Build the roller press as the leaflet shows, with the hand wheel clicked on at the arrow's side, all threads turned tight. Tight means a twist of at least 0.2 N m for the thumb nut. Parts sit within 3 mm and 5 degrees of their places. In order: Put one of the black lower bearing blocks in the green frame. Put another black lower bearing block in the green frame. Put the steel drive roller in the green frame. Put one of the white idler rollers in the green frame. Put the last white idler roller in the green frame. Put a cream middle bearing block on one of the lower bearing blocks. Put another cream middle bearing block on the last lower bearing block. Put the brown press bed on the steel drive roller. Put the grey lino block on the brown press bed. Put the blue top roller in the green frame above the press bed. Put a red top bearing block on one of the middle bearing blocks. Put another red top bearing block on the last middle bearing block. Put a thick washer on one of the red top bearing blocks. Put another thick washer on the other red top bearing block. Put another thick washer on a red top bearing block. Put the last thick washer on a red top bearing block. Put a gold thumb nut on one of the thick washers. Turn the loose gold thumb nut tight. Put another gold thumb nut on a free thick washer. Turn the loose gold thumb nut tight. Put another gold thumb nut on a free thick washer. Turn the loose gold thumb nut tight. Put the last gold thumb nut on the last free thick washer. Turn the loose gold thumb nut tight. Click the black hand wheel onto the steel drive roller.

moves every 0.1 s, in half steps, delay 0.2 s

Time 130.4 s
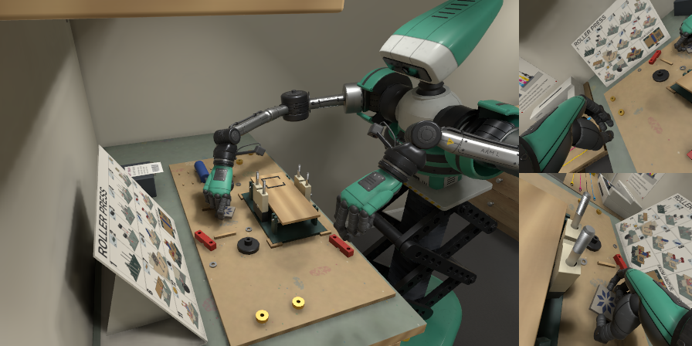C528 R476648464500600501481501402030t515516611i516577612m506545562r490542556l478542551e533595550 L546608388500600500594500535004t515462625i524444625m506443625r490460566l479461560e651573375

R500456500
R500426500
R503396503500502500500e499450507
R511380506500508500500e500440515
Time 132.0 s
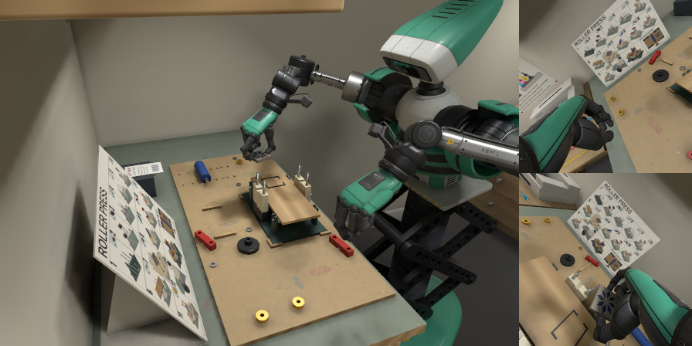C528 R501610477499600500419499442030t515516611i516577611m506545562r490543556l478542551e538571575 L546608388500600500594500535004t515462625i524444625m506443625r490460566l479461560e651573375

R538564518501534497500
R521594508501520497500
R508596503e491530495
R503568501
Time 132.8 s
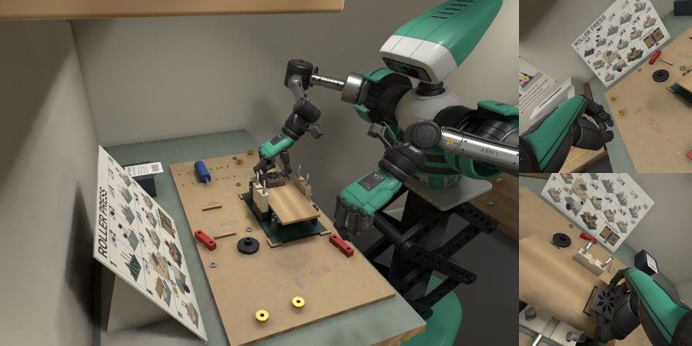C528 R510630482499600500405499468030t515516610i516577611m506545562r490543556l478542551e538575576 L546608388500600500594500535004t515462625i524444625m506443625r490460566l479461560e651574375

hold
R500498500
hold
R501496502
hold
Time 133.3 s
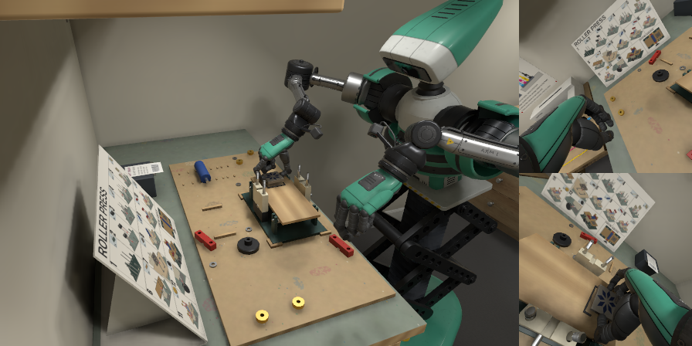C528 R510630482499600500405499468030t514516609i516577611m506545562r490543556l478542551e538575576 L546608388500600500594500535004t515462625i524444625m506443625r490460566l479461560e651573375

hold
hold
R502502499499502503500
R504504498500506504500
hold
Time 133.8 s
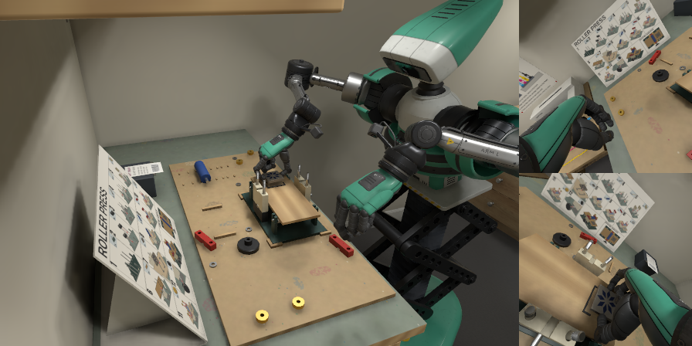C528 R510630482499600500405499468030t514516609i516577611m506545562r490543556l478542551e538575576 L546608388500600500594500535004t515462625i524444625m506443625r490460566l479461560e651573375

R503500501501502502500
hold
hold
Rt501505500
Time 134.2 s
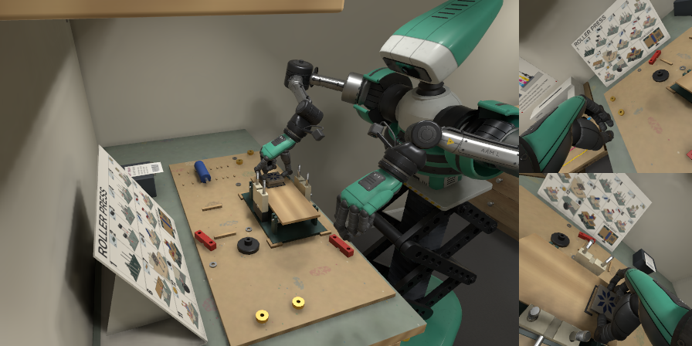C528 R511630482496600500405497470030t514516609i516577611m506545562r490543556l478542551e537575575 L546608388500600500594500535004t515462625i524444625m506443625r490460566l479461560e651573375

hold
R502500499
R502502499
hold
hold
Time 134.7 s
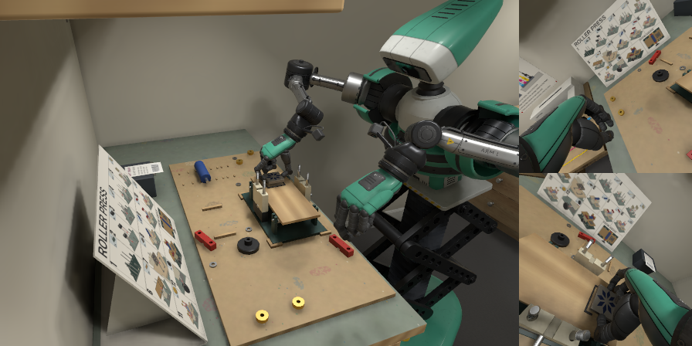C528 R511630482496600500405497470030t515516610i516577611m506545562r490543556l478542551e537575575 L546608388500600500594500535004t515462625i524444625m506443625r490460566l479461560e651573375

hold
R500498500496500491500
R500498500492498482500
R499500503491498480500
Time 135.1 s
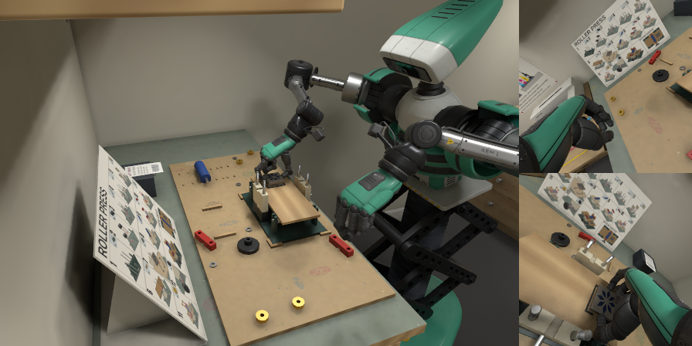C528 R511631482497600500405497470030t515516610i516577611m506545562r490543556l478542551e537575575 L546608388500600500594500535004t515462625i524444625m506443625r490460566l479461560e651573375

R499502503493500483500
R500504500
R500504500498500496500
hold
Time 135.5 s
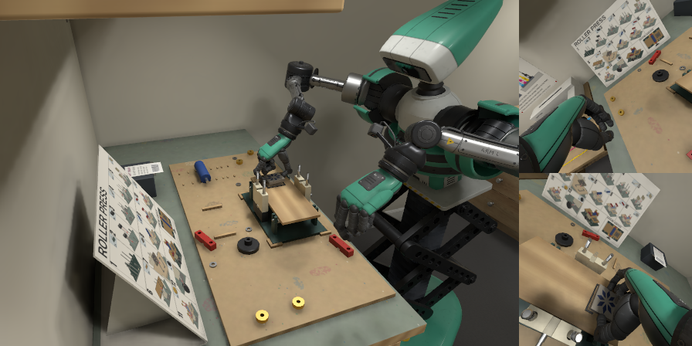C528 R511631482509599495405507470030t515516610i516577611m506545562r490543556l478542551e538576577 L546608388500600500594500535004t515462625i524444625m506443625r490460566l479461560e651573375

R496500502
R496500502501500502500
R496500502502500504500
R501502502503500507500
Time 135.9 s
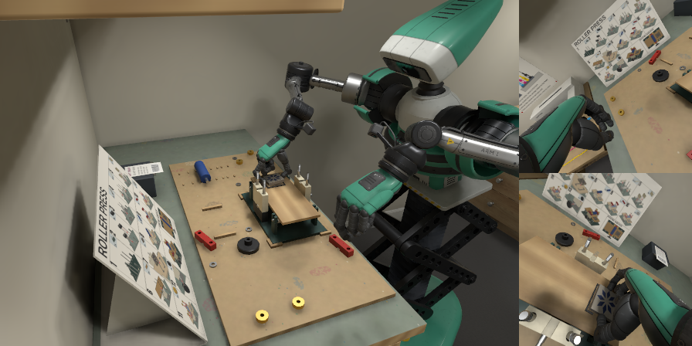C528 R511632482510599495405508470030t515516610i516577611m506545562r490543556l478542551e538577578 L546608388500600500594500535004t515462625i524444625m506443625r490460566l479461560e651573375

R503504501505500513500
R502506499507500517500
R502506499508500518500
R501504502
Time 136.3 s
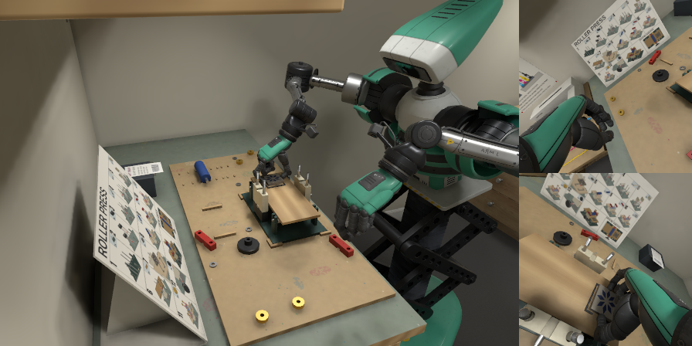C528 R511632482504600498405503470030t515516610i516577611m506545562r490543556l478542551e538577577 L546608388500600500594500535004t515462625i524444625m506443625r490460566l479461560e651573375

R502502504
R498500505
R498500505
R498500505
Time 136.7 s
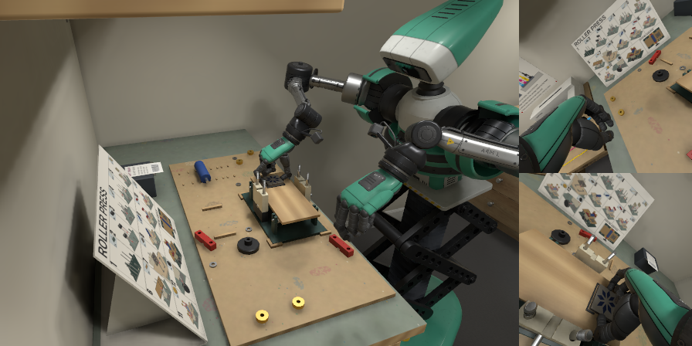C528 R510633483497600500405497470030t515516610i516577611m506545562r490543556l478542551e537577576 L546608388500600500594500535004t515462625i524444625m506443625r490460566l479461560e651573375

R500500504e503492501
R500500504
hold
hold
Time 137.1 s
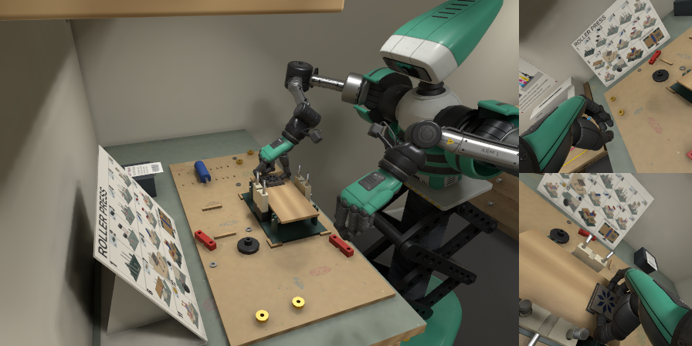C528 R510633484497600500405497470030t515516610i516577611m506545562r490543556l478542551e538576576 L546608388500600500594500535004t515462625i524444625m506443625r490460566l479461560e651573375

hold
Rt501503499i500497499
Rt500500501i500499500
Rt500499502i500501502
Rt499499503i500502504
Rt499498505i500502505
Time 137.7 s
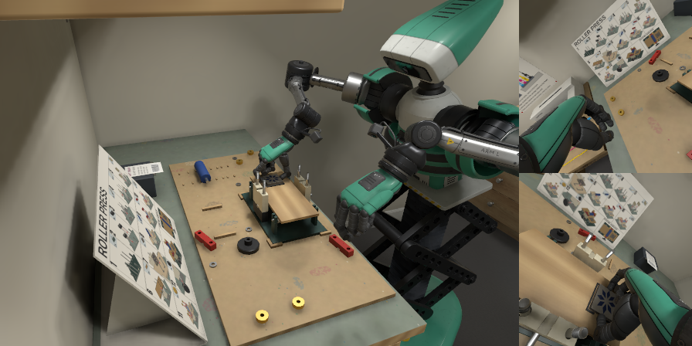C528 R510633484497600500405498470030t515516610i516577611m506545562r490543556l478542551e538576577 L546608388500600500594500535004t515462625i524444625m506443625r490460566l479461560e651573375

Rt499497505i500502505
R500504500502500499500t499497504
Rt498496503i500502503
Ri500503502
